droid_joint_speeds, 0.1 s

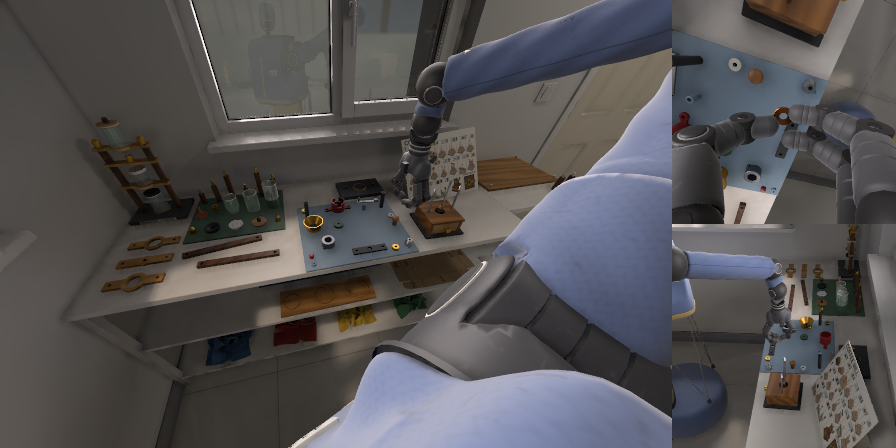R joints 13 121 -25 124 -65 20 -48, 444 -657 171, 0 2 -100, -97 24 1, 6, tips 0 -17 159, 15 14 161, -15 8 159. Torso joints 585. Base. Camera 116 -64 628, 57 -48 -66, -65 -76 0

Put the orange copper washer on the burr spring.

[0.26, 0.16, -0.37, -0.31, 0.00, 0.18, -0.12, 1.00, 0.000, 0.000, 0.000, 0.000, 0.000, 0.000, 0.000, 0.000, 0.000, 0.000, 0.000, 0.000, 0.00]
